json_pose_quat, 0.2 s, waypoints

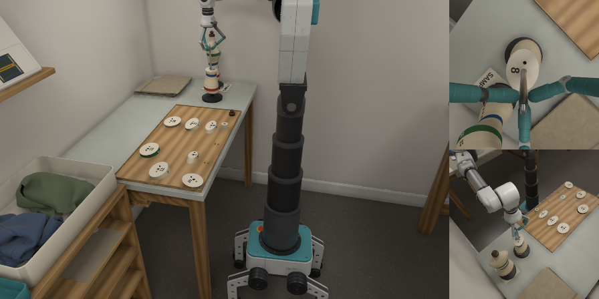R 431 -656 1064, 0 0 -100, 99 11 0, 11, tips 0 -13 167, 10 6 168, -10 6 167. Base. Camera 44 1159 1652, 15 -83 -55, -99 -16 -3
{"arm": {"position": [0.431, -0.656, 1.064], "rotation": [0.000, 0.667, 0.745, 0.001], "gripper": 0.011, "thumb": [0.000, -0.013, 0.167], "index": [0.010, 0.006, 0.168], "middle": [-0.010, 0.006, 0.167]}, "base": [0.000, 0.000, 0.000]}

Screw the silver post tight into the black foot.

{"arm": {"position": [0.430, -0.656, 1.064], "gripper": 0.016, "thumb": [0.000, -0.016, 0.166], "index": [0.013, 0.007, 0.168], "middle": [-0.013, 0.007, 0.167]}}
